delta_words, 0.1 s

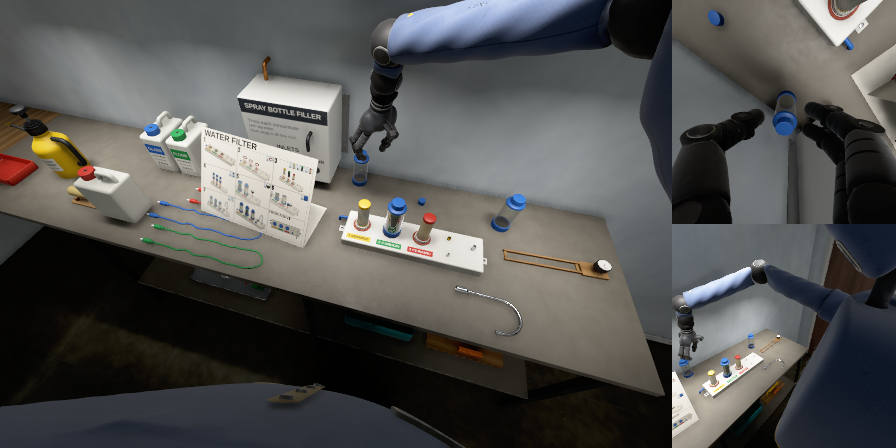R 118 614 773, -2 98 19, -94 4 -35, 51, tips 0 -38 177, 15 36 178, -15 36 178. Base. Camera 824, 0 80 60, 100 0 0

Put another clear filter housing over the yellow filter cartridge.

R left 11 down 3 away 29 tipnear 6 cw 5 open 1t500500500i500500500m500500500 B500500500
